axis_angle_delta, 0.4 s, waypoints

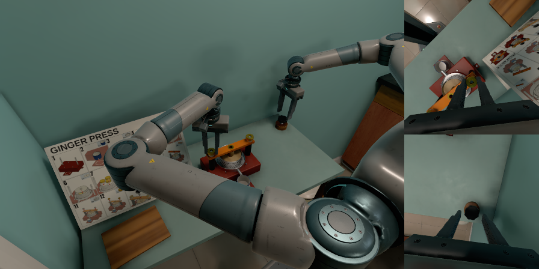R 614 -360 94, 0 0 -100, 99 -15 0, 63. L 571 130 164, 0 0 -100, 67 74 0, 30. Base. Camera 52 491 841, 62 -39 -68, -56 -83 -4

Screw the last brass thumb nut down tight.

right position: 0.0 0.0 0.0
left position: -0.1 0.0 0.0; rotation: 0.12 0.09 -0.99 3.0; gripper: 2.9
base: 0.0 0.0 0.0
